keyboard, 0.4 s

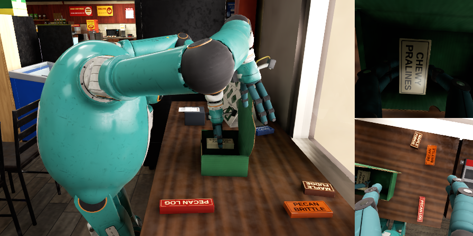R 224 237 773, 30 95 5, 18 0 -98, 126, tips 0 -75 145, 12 74 146, -12 74 146. L 171 464 1066, 15 99 -1, -7 0 -100, 51, tips 0 34 145, 12 -34 147, -12 -34 147. Base. Camera 527, 0 32 95, 100 1 0

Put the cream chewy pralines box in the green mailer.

L> f33 x15 thumb 0 4 1 index 0 -4 1 middle 0 -4 1
